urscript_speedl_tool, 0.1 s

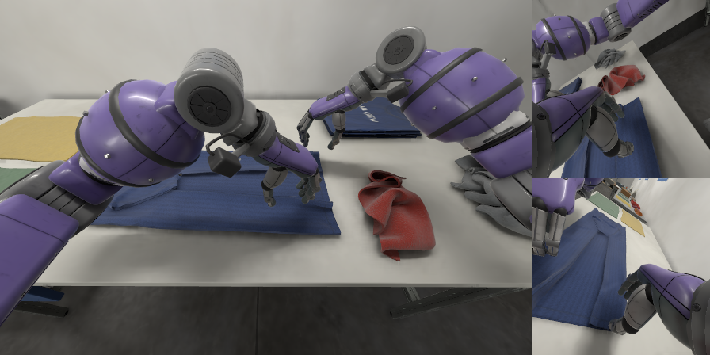R 137 271 389, 1 100 -1, -95 1 30, 49, tips 14 15 124, 21 79 125, 4 79 125, -13 80 122. L 43 271 208, -2 100 -2, -98 -2 -22, 50, tips 14 -15 124, 21 -79 125, 4 -79 125, -13 -80 122. Base. Head 0 46. Camera 1159, 0 72 70, 100 0 0

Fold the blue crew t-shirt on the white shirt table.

speedl(in_tool([-0.026, 0.008, 0.018, -0.05, 0.02, -0.48]), a=5) # right
rq_move(123) # right
set_thumb([0.000, 0.000, 0.000]) # right
set_index([0.000, 0.000, 0.000]) # right
set_middle([0.000, 0.000, 0.000]) # right
set_ring([0.000, 0.000, 0.000]) # right
speedl(in_tool([0.021, -0.134, 0.013, 0.06, -0.02, 0.49]), a=5) # left
rq_move(122) # left
set_thumb([0.000, 0.000, 0.000]) # left
set_index([0.000, 0.000, 0.000]) # left
set_middle([0.000, 0.000, 0.000]) # left
set_ring([0.000, 0.000, 0.000]) # left
set_base([0.000, 0.000, 0.00])
set_head([0.00, 0.00])
